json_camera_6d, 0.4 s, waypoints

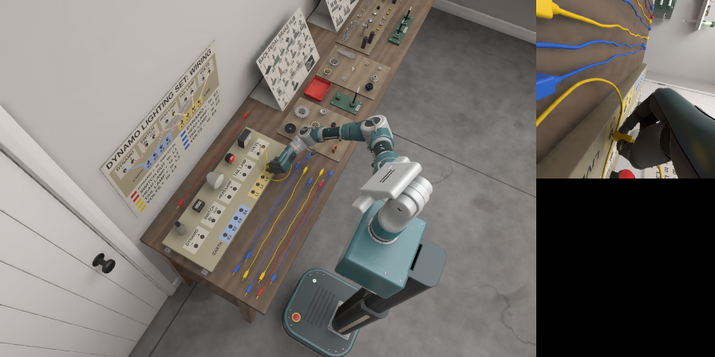R 5 -49 1672, -84 18 50, -9 88 -46, 0, tips 11 38 123, 16 58 126, 7 45 63, -10 43 56, -22 42 51. Base. Camera 1482, 2 -46 -89
{"arm": {"position": [0.005, -0.049, 1.672], "rotation": [0.528, 0.434, 0.730, -0.088, 0.883, -0.461], "gripper": 0.000, "thumb": [0.011, 0.038, 0.123], "index": [0.016, 0.058, 0.126], "middle": [0.007, 0.045, 0.063], "ring": [-0.010, 0.043, 0.056], "little": [-0.022, 0.042, 0.051]}, "base": [0.000, 0.000, 0.000]}

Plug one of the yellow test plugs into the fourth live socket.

{"arm": {"position": [0.008, -0.048, 1.683], "rotation": [0.539, 0.429, 0.725, -0.095, 0.886, -0.454], "gripper": 0.000, "thumb": [0.019, 0.069, 0.107], "index": [0.024, 0.023, 0.106], "middle": [0.007, 0.045, 0.063], "ring": [-0.010, 0.043, 0.056], "little": [-0.021, 0.042, 0.052]}, "base": [0.000, 0.000, 0.000]}
